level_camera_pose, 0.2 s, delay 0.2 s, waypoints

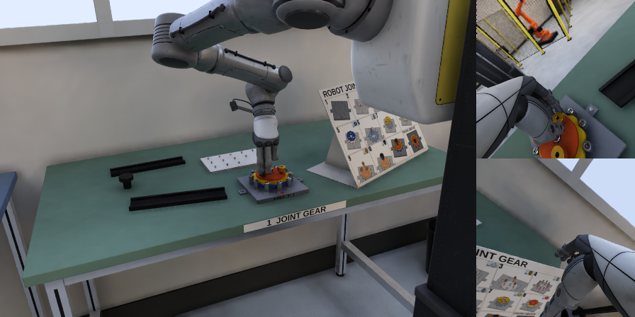R 502 162 1271, 0 100 0, -35 0 94, 104, tips 9 -10 133, 25 112 135, 7 113 135, -11 113 131. L 49 444 1030, 1 100 1, -7 0 100, 14, tips 16 -36 133, 25 -68 136, 6 -66 134, -11 -47 60. Base. Camera 514, -2 37 93, 100 5 0
R625540568500600500465500594104t500500500i500500500m500500500r500500500 L512611507501600501493500600014t500500500i500500500m500500500r500500500 B500500500

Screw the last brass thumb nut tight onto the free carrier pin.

R626540568500600500465500594104 L513611507500600500564500577000t502469486i497522491m499512494
